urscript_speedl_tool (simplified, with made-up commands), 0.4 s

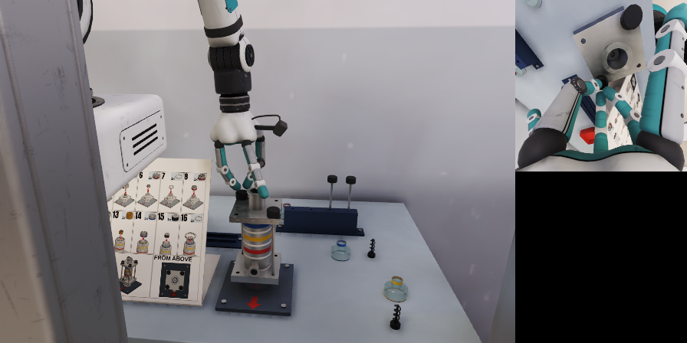R -38 291 751, 5 100 -6, -99 4 -12, 7, tips 0 -11 147, 108 -35 133, 6 8 146, -8 10 148, -113 -37 129. Base. Camera 520, 0 34 94, 100 1 0

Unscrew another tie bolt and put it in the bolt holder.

speedl(in_tool([-0.001, -0.001, -0.001, 0.01, 0.01, 1.97]), a=5)
rq_move(247)
set_thumb([0.000, 0.000, 0.000])
set_index([0.000, 0.000, 0.000])
set_middle([0.000, 0.000, 0.000])
set_ring([0.002, -0.001, -0.001])
set_little([0.000, 0.000, 0.000])
set_base([0.000, 0.000, 0.000])
